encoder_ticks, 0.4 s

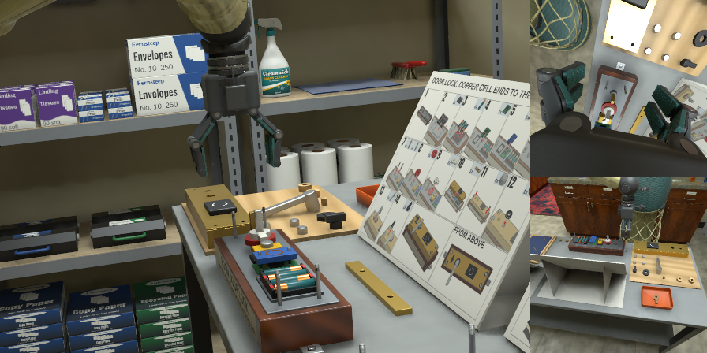R joints 110 37 72 120 -78 -78 -16, 608 -51 152, 0 -1 -100, 100 8 0, 103. Torso joints 643. Camera 509 -1206 381, 12 97 -21, 99 -14 -8
3304,2464,2864,3410,1155,1166,1871,103,643

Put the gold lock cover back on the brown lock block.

3288,2337,2884,3369,1163,1189,1956,102,644
